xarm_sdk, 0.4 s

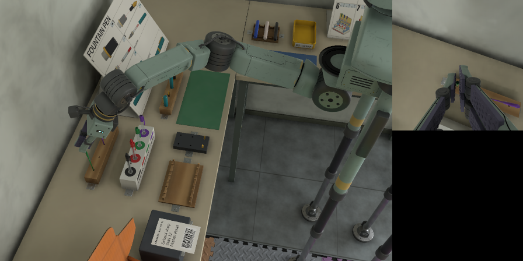R 832 437 936, 45 27 -85, 52 -85 0, 5. Camera 273 958 1865, 24 -58 -78, -93 -38 0
arm.set_servo_cartesian([831.7, 436.7, 935.8, 179.8, -31.6, 31.7])
arm.set_gripper_position(33)

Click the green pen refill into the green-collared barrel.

arm.set_servo_cartesian([832.3, 436.6, 981.8, 179.8, -31.7, 31.7])
arm.set_gripper_position(0)
